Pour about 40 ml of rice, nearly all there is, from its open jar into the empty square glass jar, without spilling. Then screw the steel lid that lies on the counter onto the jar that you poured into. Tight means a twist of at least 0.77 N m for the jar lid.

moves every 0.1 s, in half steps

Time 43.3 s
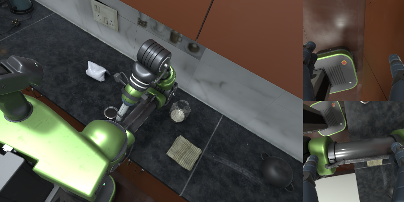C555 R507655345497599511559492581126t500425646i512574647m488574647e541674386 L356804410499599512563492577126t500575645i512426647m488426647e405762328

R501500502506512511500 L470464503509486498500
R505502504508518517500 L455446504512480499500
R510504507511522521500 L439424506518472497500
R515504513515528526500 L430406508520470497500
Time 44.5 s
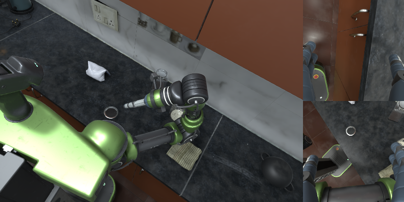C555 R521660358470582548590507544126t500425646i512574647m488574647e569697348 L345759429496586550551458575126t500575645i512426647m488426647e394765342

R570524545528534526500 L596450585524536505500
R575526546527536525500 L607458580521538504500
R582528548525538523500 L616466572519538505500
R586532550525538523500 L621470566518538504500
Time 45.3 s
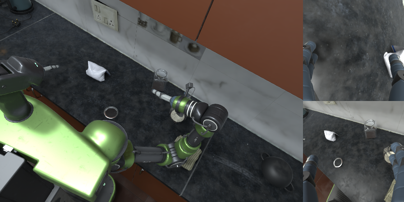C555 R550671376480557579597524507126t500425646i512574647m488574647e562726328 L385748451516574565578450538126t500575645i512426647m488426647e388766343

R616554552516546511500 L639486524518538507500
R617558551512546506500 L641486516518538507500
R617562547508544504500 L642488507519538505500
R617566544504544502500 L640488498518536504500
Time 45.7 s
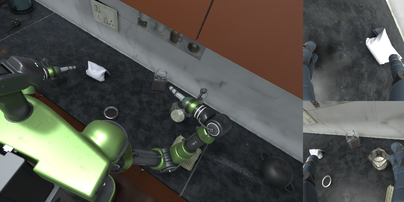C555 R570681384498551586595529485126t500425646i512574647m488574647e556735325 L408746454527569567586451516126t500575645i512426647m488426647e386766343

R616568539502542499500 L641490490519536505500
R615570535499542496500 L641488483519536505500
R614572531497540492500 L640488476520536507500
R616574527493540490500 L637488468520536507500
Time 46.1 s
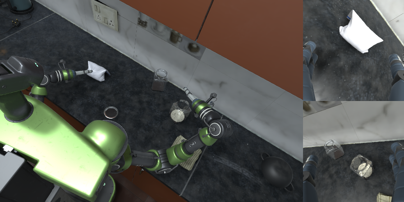C555 R590693390519552584589527464126t500425646i512574647m488574647e551740325 L432744451538563568588454494126t500575645i512426647m488426647e384766344

R615574522489540486500 L636490461522536506500
R615574518485540484500 L634490455522536506500
R614572514483538481500 L632488449524534505500
R610570509481534479500 L630486446526534505500
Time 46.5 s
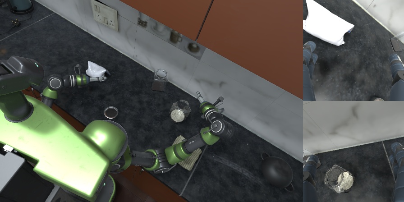C555 R610706393540556573581516443126t500425646i512574647m488574647e548742326 L454742444549556567587459471126t500575645i512426647m488426647e384766346

R596560504481530479500 L628486440526534505500
R578548500481524482500 L627484435528534504500
R554532499486518485500 L624482432528532504500
R534518499490512490500 L623482431530532502500
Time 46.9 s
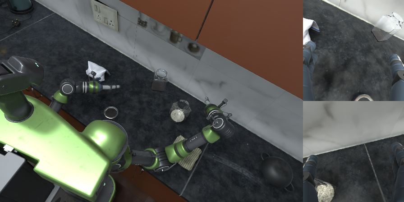C555 R624714393554557561574502432126t500425646i512574647m488574647e548742327 L476739434559547565581468450126t500575645i512426647m488426647e385766348

R517508499 L622482429530532502500
L622482429530532502500
L623482431530530502500
L624480432530528502500
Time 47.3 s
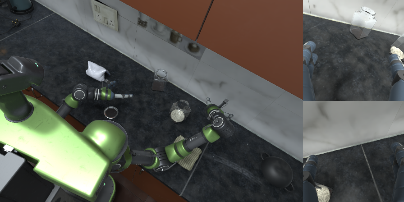C555 R626715393556558559572500431126t500425646i512574647m488574647e548742328 L497736423569537562571480433126t500575645i512426647m488426647e389766353

L624482435528526501500
L627482438526526501500
L629484441523524500500
L631486445520524503500
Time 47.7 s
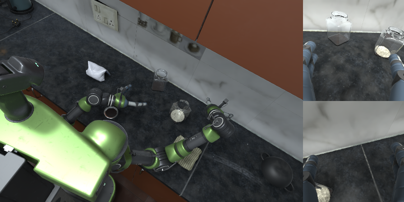C555 R626715393556558559572500431126t500425646i512574647m488574647e547742328 L518733413577529557561491421126t500575645i512426647m488426647e399765358

L632486449515522503500
L632488452512520503500
L629488451508520504500
L625490452505518504500
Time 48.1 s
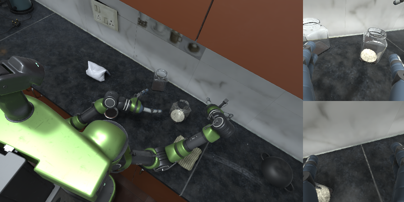C555 R626715393556558559572500431126t500425646i512574647m488574647e547742328 L541732405582527550552498415126t500575645i512426647m488426647e414760362

L610490456504516505500
L591492461501512504500
L565494470500510503500
L541496478
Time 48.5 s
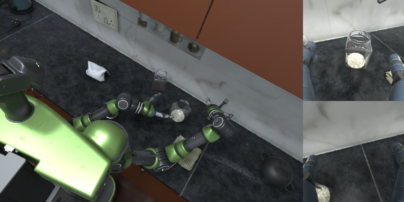C555 R626715393556558559572500431126t500425646i512574647m488574647e547742328 L556731399585529544546500411126t500575645i512426647m488426647e427755364

L520496487
L508496494500502500500
hold
hold
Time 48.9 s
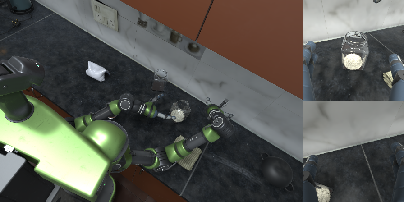C555 R626715393556558559572500431126t500425646i512574647m488574647e547742328 L558730398585529543545500411126t500575645i512426647m488426647e429754364

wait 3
R496496498 L494498499
R496494498 L493496498
hold
R496496498
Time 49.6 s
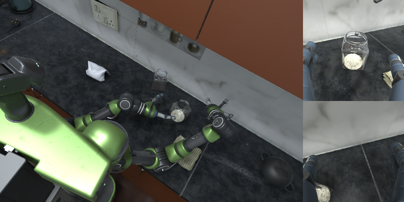C555 R625715393556558559572500431126t500425646i512574647m488574647e548742328 L557730398585529543545500411126t500575645i512426647m488426647e429754364

hold
hold
L503506500t500495500i500505500m500505500
L509514505500500503500
L523530510498502504500t500495500i500505500m500505500
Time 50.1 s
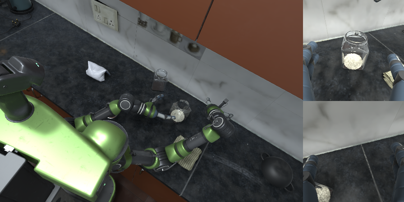C555 R625715393556558559572500431126t500425646i512574647m488574647e547742328 L558731398585529543545500411126t500573646i512429647m488429647e429754364

L535542513498502504500t500496500i500504500m500504500
L549560518498504507500t500495500i500505500m500505500
L556570520498504507500t500497501i500502501m500502501
L558576523496504508500t500486503i500510502m500510502
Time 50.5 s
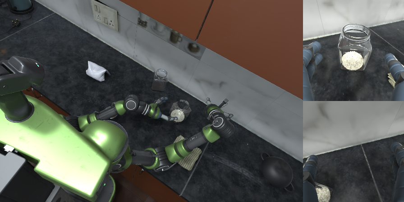C555 R625715393556558559572500431126t500425646i512574647m488574647e547742328 L565740401585533541543500410114t500566646i512435647m488435647e433751366

L558574523496502508500t500497500i500502500m500502500
L554566521498502507500t500489501i500509501m500509501
L549556518498502504500t500506498i500497499m500497499
L539544515i500496499m500496499
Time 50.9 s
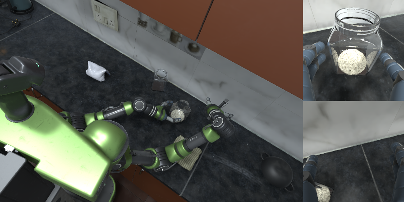C555 R625715393556558559572500431126t500425646i512574647m488574647e547742328 L575752404584537539542500409100t500558647i512441648m488441648e440746369

L530532512
L520520510t500503499
L512512506
hold
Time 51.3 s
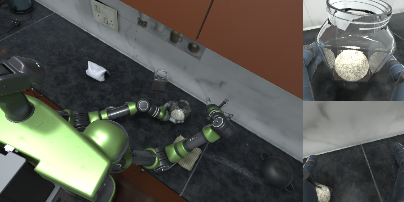C555 R625715393556558559572500431126t500425646i512574647m488574647e547742328 L580757406584537539542500409112t500565646i512436647m488436647e444742371

hold
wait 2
Lt500496500i500503500m500503500
Lt500495500i500504500m500504500
Lt500495500
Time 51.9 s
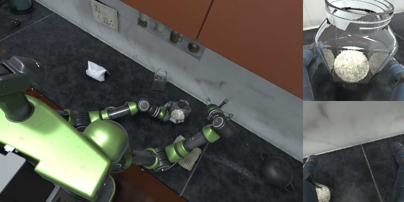C555 R625715393556558559572500431126t500425646i512574647m488574647e547742328 L580757407584537539542500409105t500561646i512439647m488439647e444742371

Lt500495500i500504500m500504500
Lt500495500i500504500m500504500
Lt500495500i500504500m500504500
Lt500495500i500504500m500504500
Lt500495500i500504500m500504500
Lt500495500i500504500m500504500
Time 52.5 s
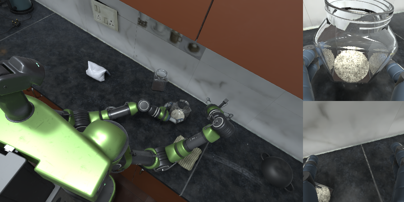C555 R625715393556558559572500431126t500425646i512574647m488574647e547742328 L580757407584537539542500409091t500553646i512445647m488445647e444742371

Lt500501500i500504500m500504500
Lt500501500i500499500m500499500
Lt500487500i500509501m500509501
L499498498t500471498i500520500m500520500
Lt500461493i500529498m500529498
Lt500464494i500529498m500529498
L497498500t500464493i500531497m500531497
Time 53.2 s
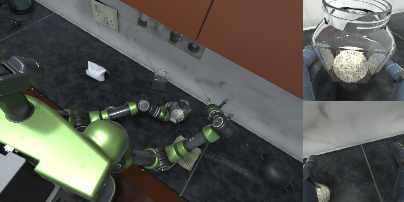C555 R625715393556558559572500431126t500425646i512574647m488574647e547742328 L580757407584537539542500409085t500549645i512447647m488447647e444742371

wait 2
L497488500
L497476500
L497456500500500500500
L497440500
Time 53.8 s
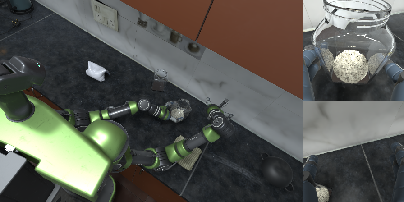C555 R626715393556558559572500431126t500425646i512574647m488574647e547742328 L580754407584538539542500409085t500549645i512447647m488447647e445742371

L496440498
L496450498
L496466498
hold
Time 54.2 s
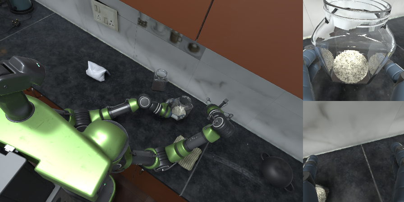C555 R625715393556558559572500431126t500425646i512574647m488574647e547742328 L580747407584538539542500409085t500549645i512447647m488447647e445741371

hold
hold
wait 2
L491490502503498500500
L483484508504498502500
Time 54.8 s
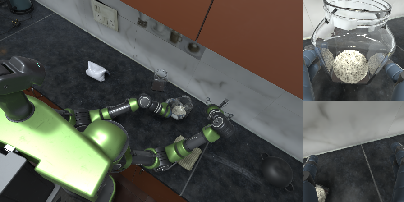C555 R625715393556558559572500431126t500425646i512574647m488574647e547742328 L580746407584538539542500409085t500549645i512447647m488447647e445741371

L468472517506496505500
L452462527510494507500
L435448537514490512500
L421438545518486514500
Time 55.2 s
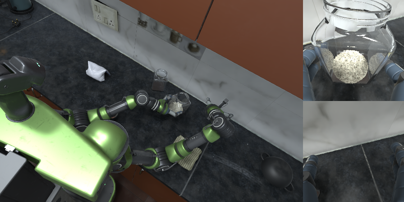C555 R625715393556558559572500431126t500425646i512574647m488574647e547742328 L574742411581539543544507411085t500549645i512447647m488447647e443743372

L412428553521484517500
L406424555522484519500
L403424557522484519500
L401424558523482520500
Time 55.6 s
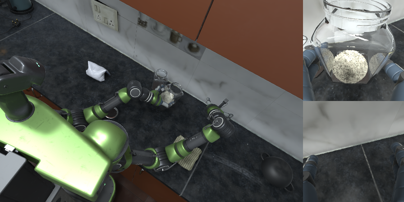C555 R625715393556558559572500431126t500425646i512574647m488574647e547742328 L559731420573541554550521416085t500549645i512447647m488447647e440745373

L402424560525482519500
L403424561525482519500
L409434565525484519500
L414446569523482520500
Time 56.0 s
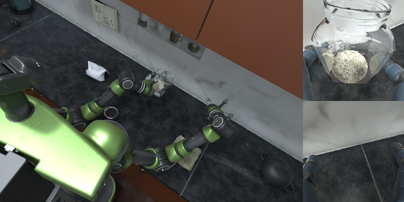C555 R625715393556558559572500431126t500425646i512574647m488574647e547742328 L544719430563541566555538425085t500550645i512447647m488447647e439744376

L422466580524482522500
L431484591524482522500
L442504602527480522500
L451520611528480524500
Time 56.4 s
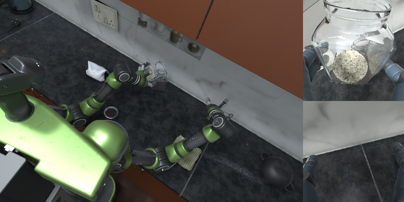C555 R625715393556558559572500431126t500425646i512574647m488574647e547742328 L532716445551538577556554437085t500550645i512447647m488447647e438743380

L455530615528480524500
L458536616528480524500
R496496498 L458536616528480524500
L461536610527482522500
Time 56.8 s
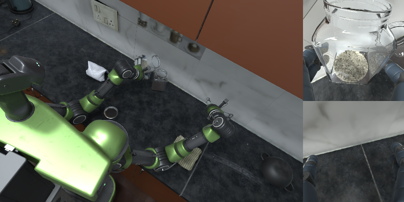C555 R625715393556558559572500431126t500425646i512574647m488574647e547742328 L526721462538532587554568451085t500550645i512447647m488448647e437742384

L464532598525484519500
L471528580521486517500
L477518558515490513500
L485510539512492509500
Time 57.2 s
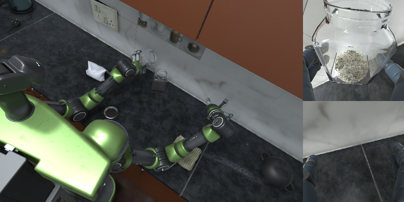C555 R625715393556558559572500431126t500425646i512574647m488574647e547742328 L520727479526524594549580466085t500550645i512448647m488448647e436741387

L490502520
hold
hold
hold
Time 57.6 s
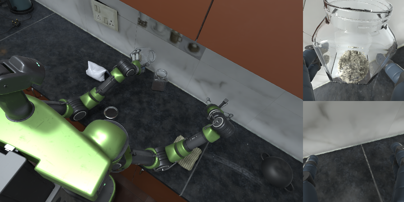C555 R625715393556558559572500431126t500425646i512574647m488574647e547742328 L519728482524522595548582469085t500550645i512448647m488448647e436741388

hold
hold
hold
hold
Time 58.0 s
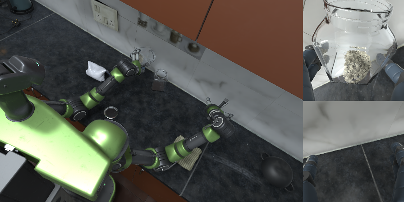C555 R625715393556558559572500431126t500425646i512574647m488574647e547742328 L519728482524522595548582469085t500550645i512448647m488448647e436741388

hold
hold
hold
hold
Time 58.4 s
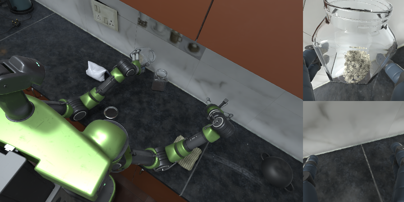C555 R625715393556558559572500431126t500425646i512574647m488574647e547742328 L519728482524522595548582469085t500550645i512448647m488448647e436741388

hold
hold
hold
hold
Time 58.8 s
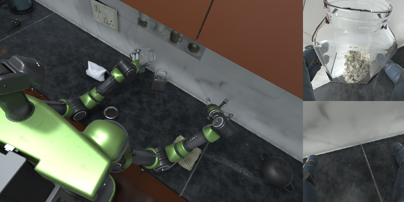C555 R625715393556558559572500431126t500425646i512574647m488574647e547742328 L519728482524522595548582469085t500550645i512448647m488448647e436741388

hold
hold
L498496497502500503500
L502494496505500506500
L507494492510500513500
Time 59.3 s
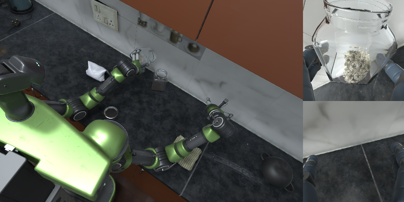C555 R625715393556558559572500431126t500425646i512574647m488574647e547742328 L520728482523521595547583470085t500550645i512448647m488448647e436741388

L511492489515500519500
L516490485519500528500
L521486481523500533500
L523484480525500539500
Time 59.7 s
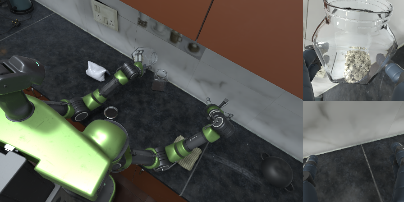C555 R625715393556558559572500431126t500425646i512574647m488574647e547742328 L522727481521516597535591478085t500550645i512448647m488448647e440739386

L524482479526500541500
L524482482526500541500
L524482482526500541500
L524480482528500539500
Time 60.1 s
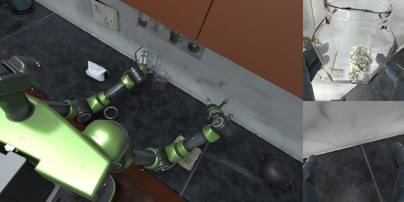C555 R625715393556558559572500431126t500425646i512574647m488574647e547742328 L527724478519506598513599491085t500550645i512448647m488448647e444736384

L521478481528500539500
L519478483526500541500
L519476483526500541500
L518478484525500539500t500462494i500528498m500528498
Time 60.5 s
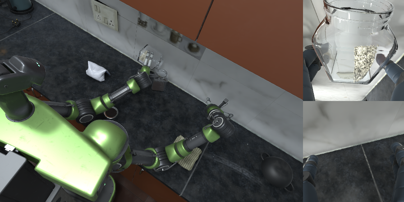C555 R625715393556558559572500431126t500425646i512574647m488574647e547742328 L531721475518496598490599506085t500551645i512448647m488448647e449733381

L518480484525500536500
L516478485524500535500
L516478485524500535500
L516480485523500533500
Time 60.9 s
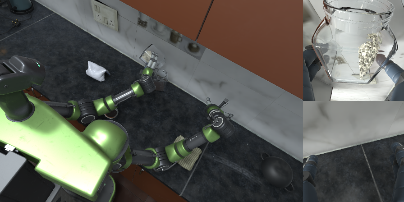C555 R625715393556558559572500431126t500425646i512574647m488574647e547742328 L534718473520487597470593519085t500550645i512448647m488448647e452731380

L516484485523500533500
L517484487522500531500
L516484485520500530500
L518484484520500530500
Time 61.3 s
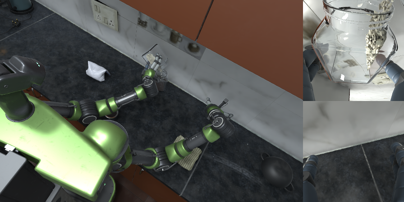C555 R625715393556558559572500431126t500425646i512574647m488574647e547742328 L537716471524479595453583530085t500550645i512448647m488448647e454729379

L518484484520500530500
L518484484520500530500
L519486485520500530500
L521488484520500530500
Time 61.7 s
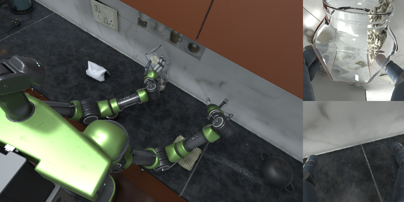C555 R625715393556558559572500431126t500425646i512574647m488574647e547742328 L541714468528473592440570538085t500550645i512448647m488448647e456727378

L519490483519500528500
L518490484518500527500
L515490486515500523500
L510492490513500517500
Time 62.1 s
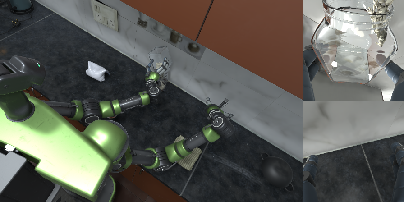C555 R625715393556558559572500431126t500425646i512574647m488574647e547742328 L545713466533469589430555545085t500550645i512448647m488448647e458724377

L507494492509500511500
hold
hold
hold
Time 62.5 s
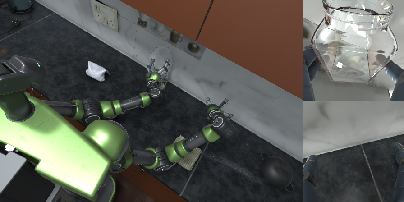C555 R625715393556558559572500431126t500425646i512574647m488574647e547742328 L546713465534468588427550547085t500550645i512448647m488448647e459724377

hold
hold
hold
L495494496
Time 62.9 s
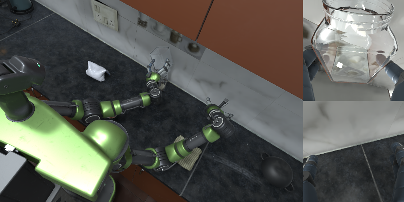C555 R625715393556558559572500431126t500425646i512574647m488574647e547742328 L546713465534468588427550547085t500550645i512448647m488448647e459723377

hold
hold
hold
hold
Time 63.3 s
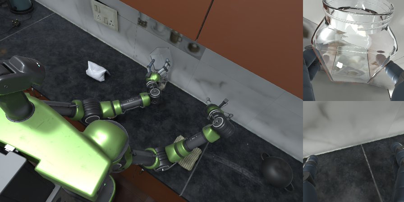C555 R625715393556558559572500431126t500425646i512574647m488574647e547742328 L546713465534468588427550547085t500550645i512448647m488448647e459724377

L494496499
L493496500
L491494502499500496500
L485494504494500489500
L479492509489500483500
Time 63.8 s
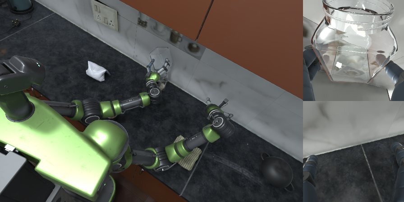C555 R625715393556558559572500431126t500425646i512574647m488574647e547742328 L546713465534468589428552546085t500550645i512448647m488448647e458724377

L469492516485500474500
L463490521480500467500
L460490520476500463500
L462490516475500461500
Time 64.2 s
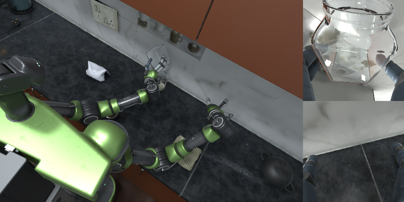C555 R625715393556558559572500431126t500425646i512574647m488574647e547742328 L541712469529472592438568540085t500550645i512448647m488448647e456727378

L474492505472500461500
L485492494471502462500
L500496477468504464500
L513500465466506466500
